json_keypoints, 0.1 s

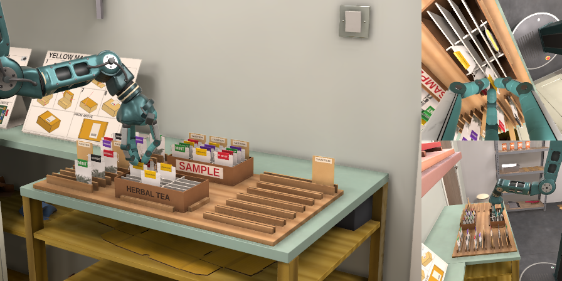R 407 -156 106, 0 -1 -100, -53 85 -1, 13, tips 0 -14 152, 13 7 152, -13 7 153. Base. Camera -853 -1279 614, 78 56 -27, 58 -82 -1
{"arm": {"points": [406.2, -155.8, 226.0, 415.2, -170.2, 106.1, 397.9, -142.6, 105.9], "thumb": [0.0, -14.3, 152.4], "index": [12.6, 7.3, 152.2], "middle": [-12.9, 7.4, 152.5]}, "base": [0.0, 0.0, 0.000]}

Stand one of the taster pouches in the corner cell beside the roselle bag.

{"arm": {"points": [410.9, -134.6, 239.1, 421.6, -152.0, 119.1, 400.6, -118.3, 119.0], "thumb": [0.0, -17.8, 152.4], "index": [15.6, 8.8, 152.2], "middle": [-15.3, 8.9, 152.5]}}
